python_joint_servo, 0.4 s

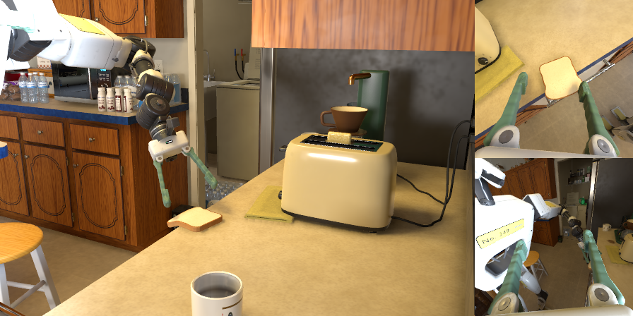R joints 85 34 -30 107 -66 50 -115, 414 -60 460, -47 88 -7, 88 48 5, 124. L joints 49 82 -54 129 -25 -28 66, 501 377 62, 63 -27 -73, -60 -76 -25, 113. Torso joints 507. Camera 1083 -520 443, -43 86 -26, 89 45 1
right.servo_j([1.475, 0.593, -0.530, 1.873, -1.158, 0.879, -2.001])
right.gripper.move(0.124)
left.servo_j([0.855, 1.437, -0.940, 2.251, -0.435, -0.487, 1.145])
left.gripper.move(0.113)
torso.move(0.507)

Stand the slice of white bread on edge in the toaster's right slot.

left.servo_j([0.671, 1.558, -1.048, 2.209, 0.054, -0.264, 0.675])
left.gripper.move(0.073)
